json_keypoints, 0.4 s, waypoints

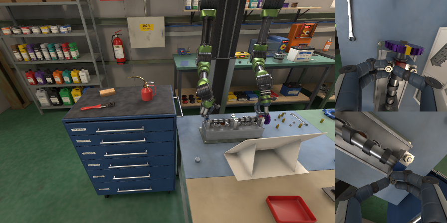R 482 -264 156, 0 0 -100, 61 -79 0, 6, tips 0 -12 128, 12 9 130, -12 14 132. L 490 104 157, -1 1 -100, 100 7 -1, 7, tips 0 11 130, 12 -15 131, -12 -11 131. Base. Camera 1364 -581 802, -83 4 -56, 6 100 -2
{"right": {"points": [481.9, -264.1, 276.4, 474.1, -253.6, 156.4, 489.7, -274.1, 156.4], "thumb": [0.0, -11.6, 127.7], "index": [11.5, 8.7, 130.5], "middle": [-11.5, 13.7, 131.6]}, "left": {"points": [491.4, 103.3, 277.2, 503.6, 104.9, 157.1, 476.5, 103.0, 157.4], "thumb": [0.0, 11.3, 129.7], "index": [11.5, -14.6, 131.1], "middle": [-11.5, -11.4, 131.0]}, "base": [0.0, 0.0, 0.000]}

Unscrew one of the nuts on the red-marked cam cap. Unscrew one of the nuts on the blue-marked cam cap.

{"right": {"points": [484.7, -264.8, 278.2, 487.6, -249.7, 158.1, 480.7, -280.6, 158.2], "thumb": [0.0, -14.4, 127.7], "index": [11.5, 11.7, 129.5], "middle": [-11.5, 16.5, 131.0]}, "left": {"points": [492.4, 104.4, 276.2, 502.6, 104.6, 156.2, 482.6, 104.0, 156.2], "thumb": [0.0, 5.7, 127.0], "index": [11.5, -10.4, 128.6], "middle": [-11.5, -6.8, 128.3]}, "base": [0.0, -0.1, 0.000]}
